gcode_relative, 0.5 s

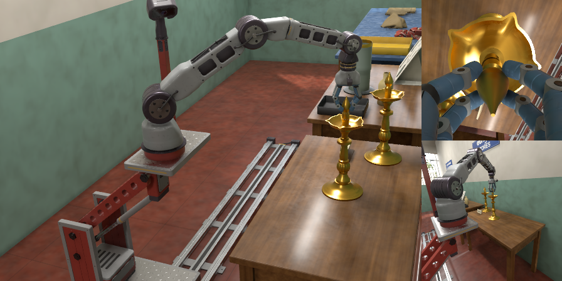R 819 385 1124, 0 0 -100, -96 -29 0, 20, tips 18 -17 147, 18 19 147, -18 16 147, -18 -15 147. Base. Camera 1137 -1491 1844, -40 82 -41, 91 41 -7

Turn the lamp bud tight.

G91 G1 X-0.3 Y0.1 Z0.1 A-0.1 B0.0 C-56.8 S0.0
M100 (thumb) 0.4 18.9 -8.7
M100 (index) 0.0 -27.4 -11.5
M100 (middle) 0.0 -21.2 -11.4
M100 (ring) 0.0 23.2 -13.0
